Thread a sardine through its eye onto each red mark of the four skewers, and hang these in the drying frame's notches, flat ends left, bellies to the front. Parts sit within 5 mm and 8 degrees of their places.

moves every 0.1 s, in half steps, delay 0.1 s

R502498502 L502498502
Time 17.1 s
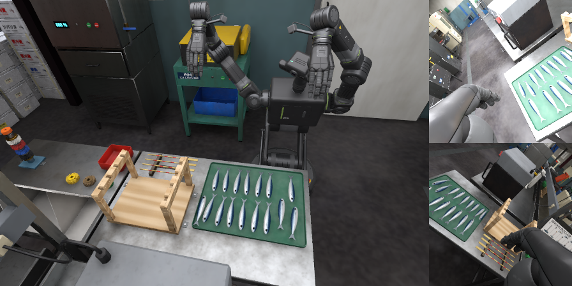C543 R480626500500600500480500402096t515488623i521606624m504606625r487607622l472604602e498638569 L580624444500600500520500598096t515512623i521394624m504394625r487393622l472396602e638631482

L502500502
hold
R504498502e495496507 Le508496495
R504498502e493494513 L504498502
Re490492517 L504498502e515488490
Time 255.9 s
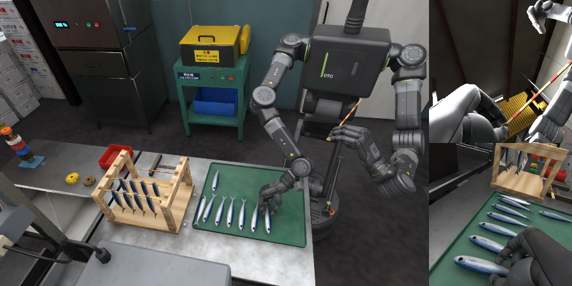C543 R538714376494591459403504522006t515531624i516561625m506544567r490540560l479539554e537643458 L590640398432517571504598480000t514460624i519446625m503448625r487450621l473449609e669671414

R541454530503478468500i501491497m500500497r500501497l500500498
R552452539503472457500t501511497i501490497m500500497r500501498l500501498e429468546
R561452548503466451500t502514496i502488496e431472550
R566452553501464450500t502516495i502485495m500501498r500501499l500501499
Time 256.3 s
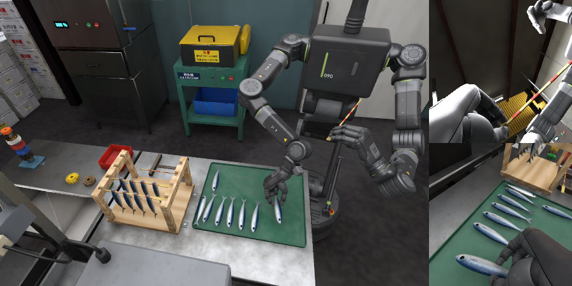C543 R549706382525589462404529505007t516531624i515561625m506544564r490541557l479540552e524637466 L590640399432517571504598480000t514460624i519446625m503448625r487450621l473449609e669671414

R569454559501464450500t502518494i503483494r500501499l500501499
R571454563499464450500t502520493i503481493
R574452566498462448500t503522492i504479492r499502499l500501500
R574450570496462448500l500501500
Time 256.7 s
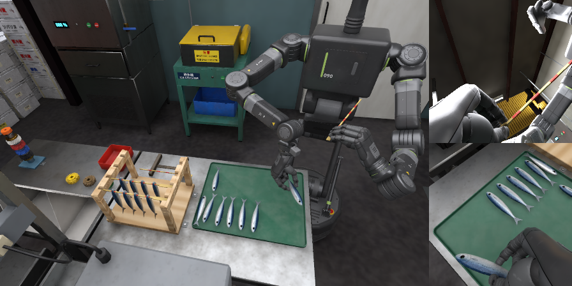C543 R564696394561574472421559483007t516532624i515561625m506545563r490542556l478541551e514637479 L590640399432517571504598480000t514460624i519446625m503448625r487450621l473449609e669671414

R572450573494464448500e464508562
R575450576494464448500t502521493
R575450578494464448500
R577452582492464449500
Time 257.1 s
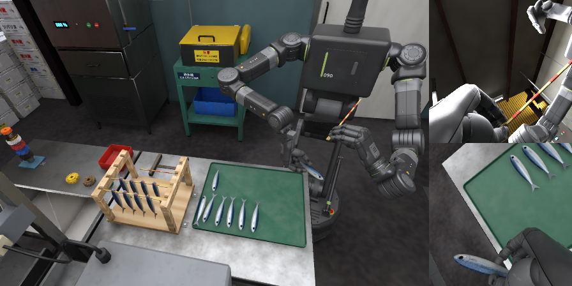C543 R580685409587547487452580464006t516532624i517561625m506545563r490543556l478542551e508640491 L590640399432517571504598480000t514460624i519446625m503448625r487450621l473449609e669671414

R577450584492464449500
R577450584492464449500
R578448586490466449500
R576448588490466447500
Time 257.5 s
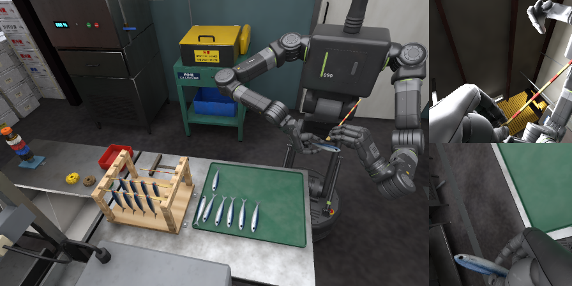C543 R596674427599514508491587452006t516532624i517561625m506545563r490543556l478542551e506646501 L590640399432517571504598480000t514460624i519446625m503448625r487450621l473449609e669671414

R574448589490466447500
R574450589490468447500e517554524
R572450587490468449500e522556518
R564450576491472453500e527556509
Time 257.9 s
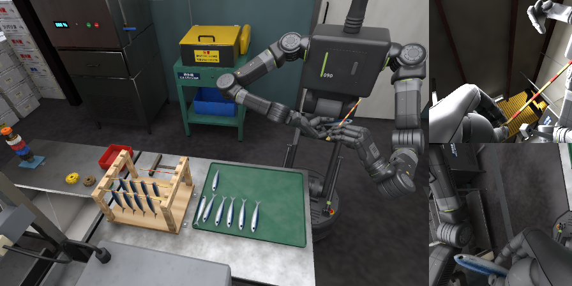C543 R610663445594481530532579448006t516532624i517561625m506545563r490543556l478542551e509657506 L590640399432517571504598480000t514460624i519446625m503448625r487450621l473449609e669671414

R557450558493476458500
R544454531495484470500
R531460507496490482500t503518493i502481492
R519464488t502512497i500487496
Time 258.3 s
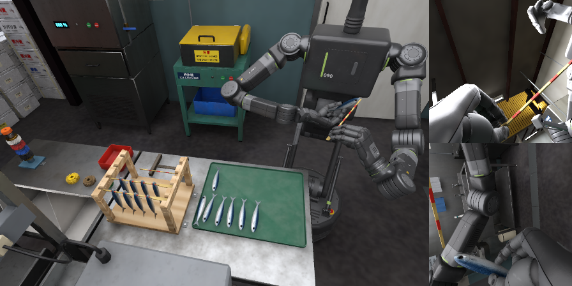C543 R619653452583464542554567450006t516532624i517561625m506545563r490543556l478542551e514664504 L590640399432517571504598480000t514460624i519446625m503448625r487450621l473449609e669671414

R512470479500498496500t502508498i500491497
R508478481i500491497 Lt499478490r500501500
R505488489
Rt500510497
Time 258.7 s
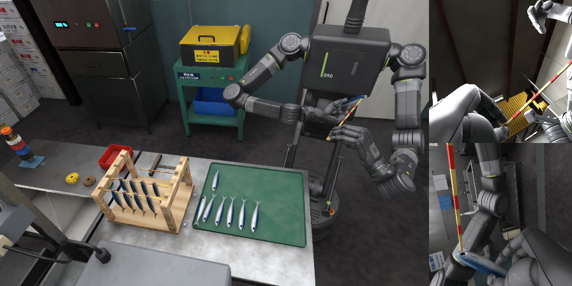C543 R620649448582462543556566451008t518531624i516562625m506545563r490543556l478542551e516664499 L590640398432517571504598480000t514460624i519446625m503448625r487450622l473449609e669671414

R502496500
hold
hold
hold
hold
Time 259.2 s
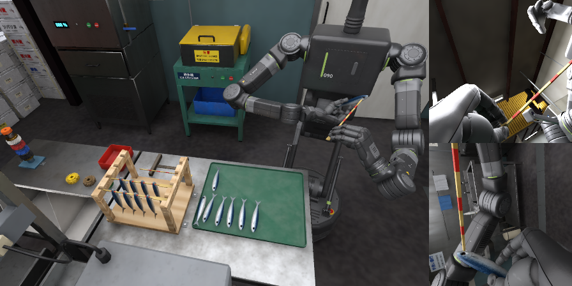C543 R620649448582462543556566451007t518531624i515562625m506545563r490543556l478542551e516664499 L590640399432517571504598480000t514460624i519446625m503448625r487450622l473449609e669671414

hold
R502500502
hold
Rt499509497
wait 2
R498500498
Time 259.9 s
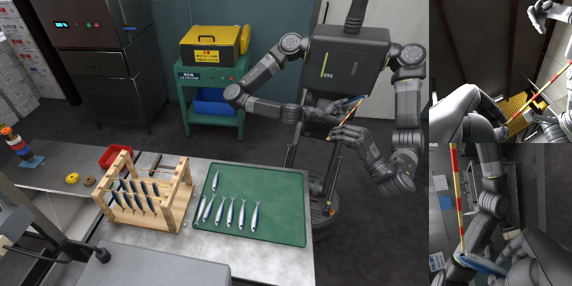C543 R620649448582462543556566451008t517531624i515562625m506545563r490543556l478542551e516664499 L590640399432517571504598480000t514460624i519446625m503448625r487450622l473449609e669671414

R496500496
R493500493
R491500491
R491500491
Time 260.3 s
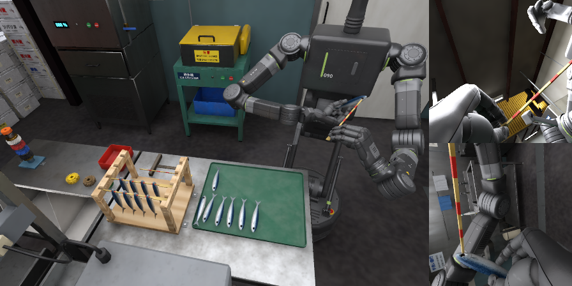C543 R619649447582462543556566451008t517531624i515562625m506545563r490543556l478542551e516664499 L590640399432517571504598480000t514460624i519446625m503448625r487450622l473449609e669671414

R491500491
hold
hold
hold
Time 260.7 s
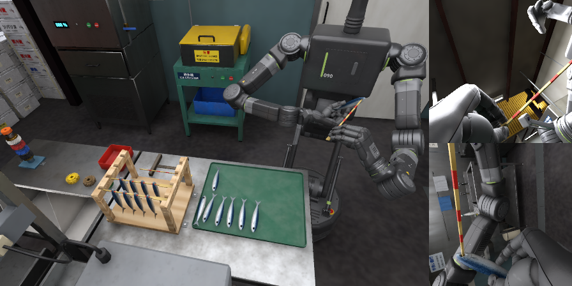C543 R617650445582462543556566451008t517531624i515562625m506545563r490543556l478542551e516664499 L590640399432517571504598480000t514460624i519446625m503448625r487450622l473449609e669671414

R498498498
R493498493
R484500484
R477502476
R469502469
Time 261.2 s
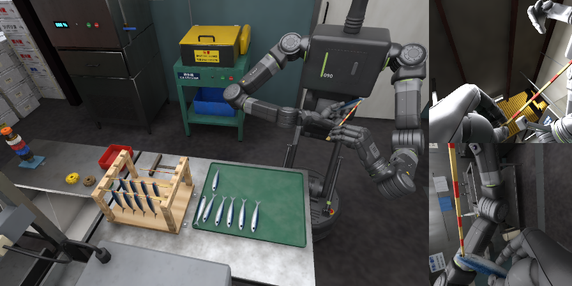C543 R614650442582462542556566451008t517531624i515562625m506545563r490543556l478542551e516664498 L590640399432517571504598480000t514460624i519446625m503448625r487450622l473449609e669671414

R464502464
R461502460
R459502458500498502500
R459500460t499510497e500486480
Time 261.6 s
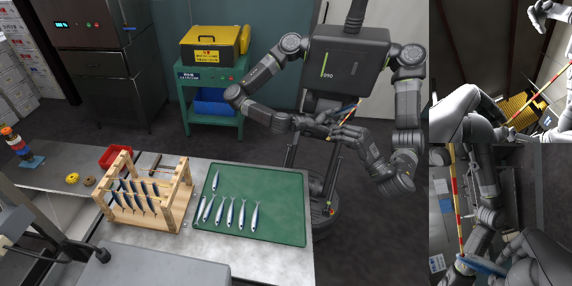C543 R606651434582462543556567451008t517531624i515562625m506545563r490543556l478542551e516663496 L590640399432517571504598480000t514460624i519446625m503448625r487450622l473449609e669671414

R461502460e500486480
R461502460
R461502458
R461502460
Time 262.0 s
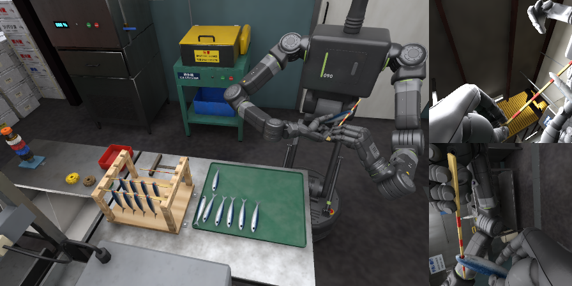C543 R598652426582463543556567451007t516531624i515562625m506545563r490543556l478542551e517661491 L590640399432517571504598480000t514460624i519446625m503448625r487450622l473449609e669671414

R461502460
R459502460
R462502462
R466502465
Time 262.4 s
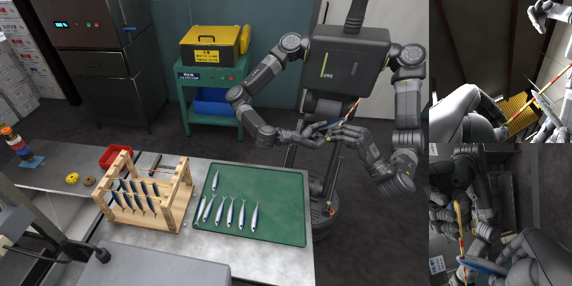C543 R589652418582463543556567451007t515531624i515562625m506545563r490543556l478542551e519660486 L590640399432517571504598480000t514460624i519446625m503448625r487450622l473449609e669671414

R473502471
R480500480
R489498487t502510498i502489497
R495496494t502509498i502489497
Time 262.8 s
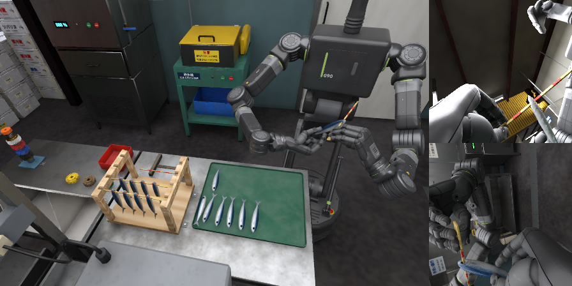C543 R585653413582463543556567451000t515539622i517554623m506545563r490543556l478542551e520658483 L590640398432517571504598480000t513460624i519446625m503448625r487449622l473449609e669671414

Rt501505499i501494498 Lm502509496r501503499
Rt499493503i498507503m500499512r501497511l501497509
Rt500497503i499504503
Rt499499502r500498509 Lt501479491i501513494m500507496r501504498
